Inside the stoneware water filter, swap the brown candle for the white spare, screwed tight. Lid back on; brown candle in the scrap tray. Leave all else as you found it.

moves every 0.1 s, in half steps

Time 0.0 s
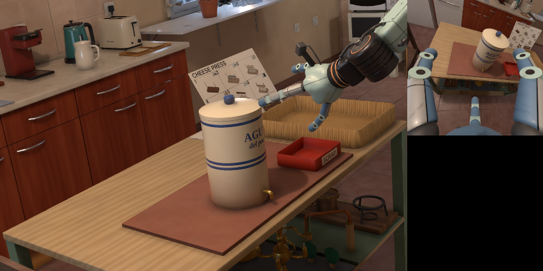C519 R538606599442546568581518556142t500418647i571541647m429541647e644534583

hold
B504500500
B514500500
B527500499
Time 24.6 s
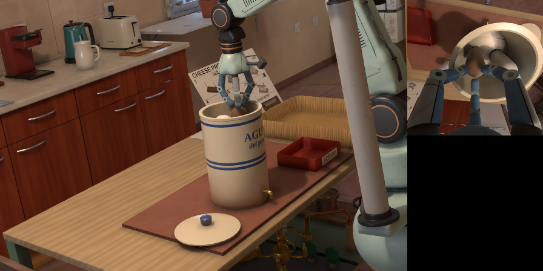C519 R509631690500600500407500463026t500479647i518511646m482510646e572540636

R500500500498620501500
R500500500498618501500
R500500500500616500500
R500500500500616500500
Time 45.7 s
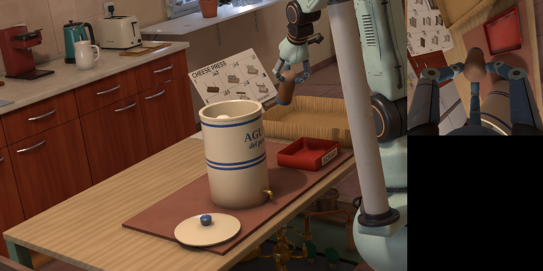C519 R551625725484584552494552415039t500470646i526514646m481511644e589533620

R560604546538504505500
R556608541533504502500
R550612535528502500500
R538612526519502499500
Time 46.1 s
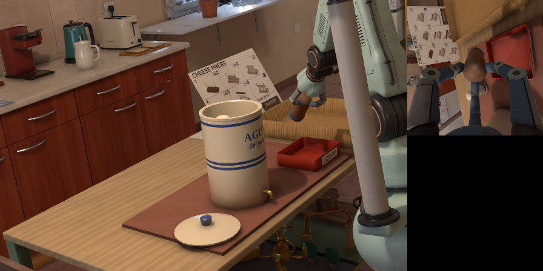C519 R563651736483568572490571431039t500470646i526514646m481511644e584537637

R523602515
R510580505
R502556499m514490493
R499528498
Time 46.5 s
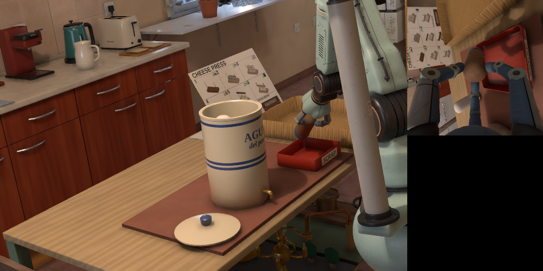C519 R565666737484567573490572432039t500470646i526514646m481511644e580545655

hold
hold
hold
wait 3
R497516497503514501500t501515495i483484491m510492495
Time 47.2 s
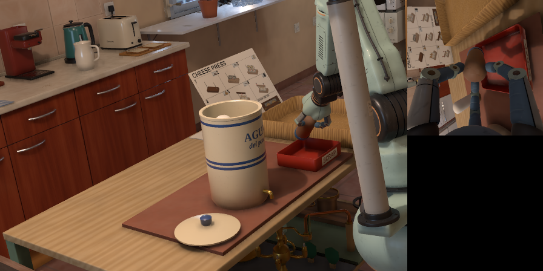C519 R565666737484566573489573432039t500470646i526514646m481511644e580545656

R496534495504526500500t501513495i485486492m508493496
R495546493506528500500t501512496i487487493m506495497
R498550494509524501500t501511496i488488494m505496498
R500546494508514499500m504496498
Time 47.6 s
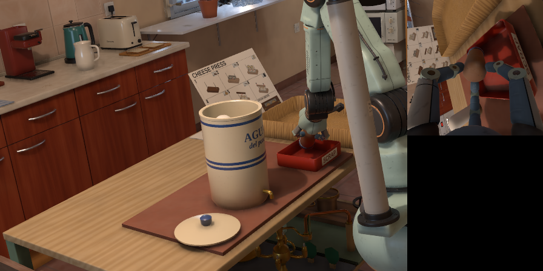C519 R565677736499563578476576439040t500469646i526514646m480511645e572552664

R501534497i489489494m503496498
R500524496
R500518496t500509497i492492496m503498499
R499514498t500503499i498497499m501500500
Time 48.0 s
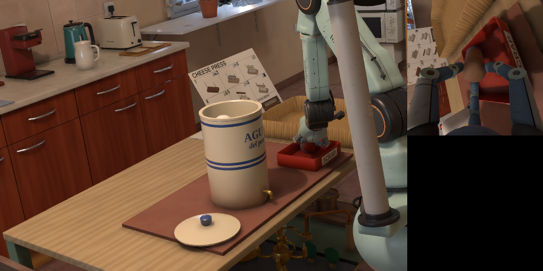C519 R565681735499561579476577440040t500468646i526514645m479510645e568557669

Rt500499500i501501500m500501500
R501506502498500501500t500497500i503502500m498502500
R501504502t500495500i504503500m496503500
Rt500493501i507504501m488507501
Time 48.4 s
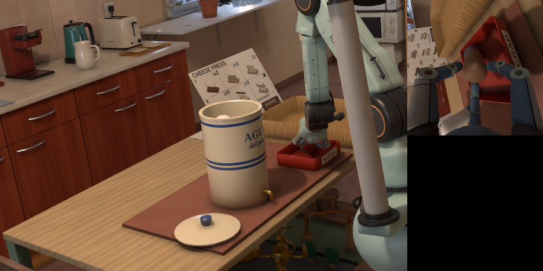C519 R565682735499561579476577440048t500465646i530516646m476513645e568558669

Rt500496501i507504501m488507501
Ri506504501m491505501
Rm497502501
Ri499500500
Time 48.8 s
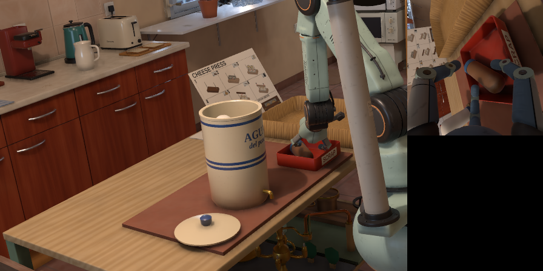C519 R565682735499561579476577440063t500461647i536521647m466519646e568558669

hold
hold
Ri498499500
hold
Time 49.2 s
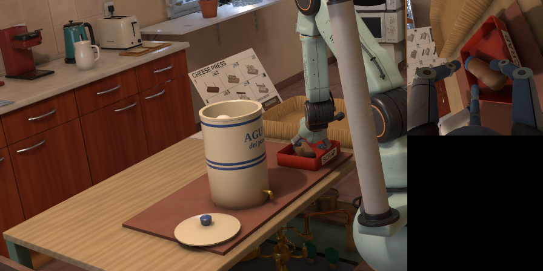C519 R565682735499561579476576440061t500461647i534519647m467519647e568558669

hold
R501476502492500501500t500503500i498499500m502499500
R499450503482498505500t500503499i497498499m504498499
R494436502476490511500t500507498i492495498m509495498
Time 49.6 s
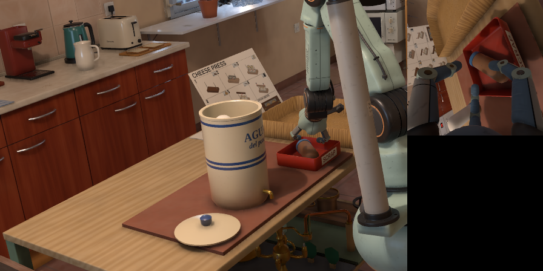C519 R565675735496568573475570433056t500464646i532518646m469518646e572552663

R488436502472482515500t500502500i497499500m503499500
R480442503471486509500t500505499i494496499m506497499
R472450504472494500500t500498501i503502501m496502501
R458454503474496499500
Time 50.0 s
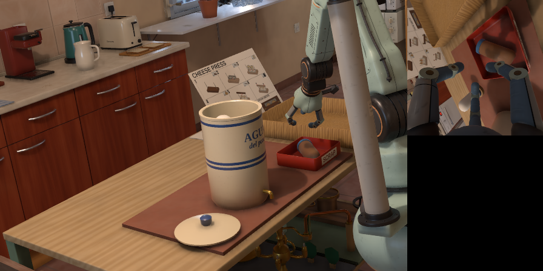C519 R561665736487580559478556420047t500468646i527515646m474515646e579543651

R441458503473494495500m496502501
R417462508469494486500
R399466511468494482500
R388468510465492486500
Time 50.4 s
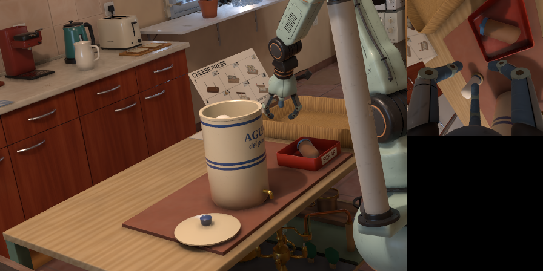C519 R541655737494593537486536408054t500465646i531518646m470517647e575544650

R388474509460490492500
R390476508459488492500
R394488508464488495500
R400504508470488494500
